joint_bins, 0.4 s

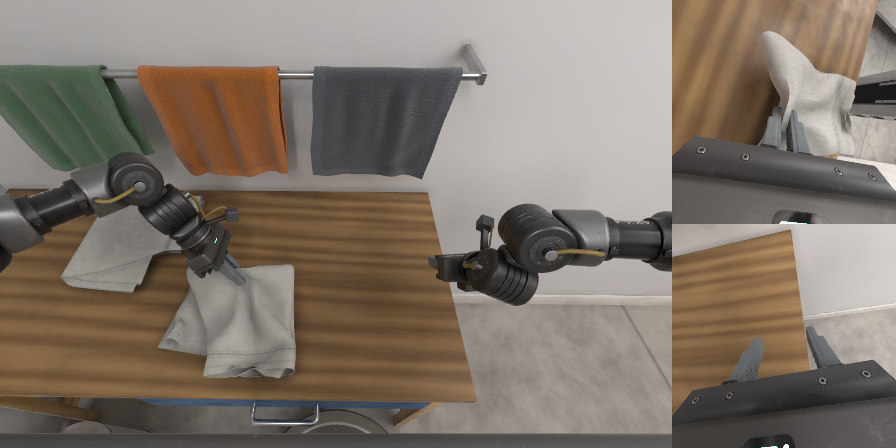R joints 69 46 -98 128 -64 -62 155, 481 -249 930, 62 4 -79, 7 -100 0, 60. L joints 64 44 -80 95 -71 10 55, 451 215 909, -22 -47 -85, -96 -6 28, 9. Torso joints 831. Base. Head 0 52. Camera 125 0 1520, 61 0 -79, 0 -100 0

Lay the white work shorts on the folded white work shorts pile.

128 128 128 128 127 128 129 139 134 132 140 127 128 133 149 10 128 128 128 128 128 128
